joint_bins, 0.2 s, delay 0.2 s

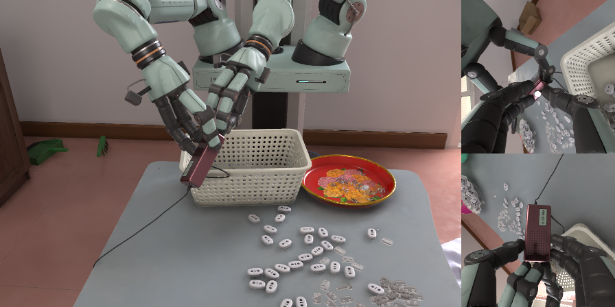R joints 21 74 74 47 147 -93 6, 812 -118 191, 13 51 -85, -70 -56 -45, 43, tips 0 -35 176, 15 31 178, -15 31 178. L joints -55 59 -49 96 113 25 -103, 776 -93 210, 70 -36 -61, -62 11 -78, 13, tips 0 18 176, 15 -17 178, -15 -17 178. Torso joints 354. Camera 1567 12 572, -88 -9 -47, -10 100 -1

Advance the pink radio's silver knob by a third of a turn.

128 128 128 128 128 128 128 48 128 128 128 128 128 128 128 128 128 137 119 143 129 133 117 169 39 128 128 128 128 128 128 128 128 128 128
